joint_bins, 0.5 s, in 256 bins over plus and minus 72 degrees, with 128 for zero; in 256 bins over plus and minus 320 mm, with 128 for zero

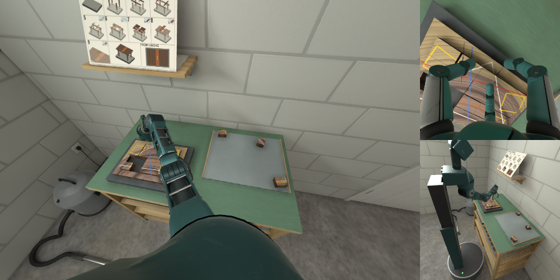R joints -39 51 56 31 -70 114, 566 438 112, 29 12 -95, 13 -99 -8, 61, tips 0 -39 152, 33 19 153, -34 20 153. Torso joints 691. Base. Camera 107 16 733, 64 13 -76, 20 -98 0

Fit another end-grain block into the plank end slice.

151 128 129 131 109 104 105 128 128 128 128 128 128 128 128 128 128 128 128 128
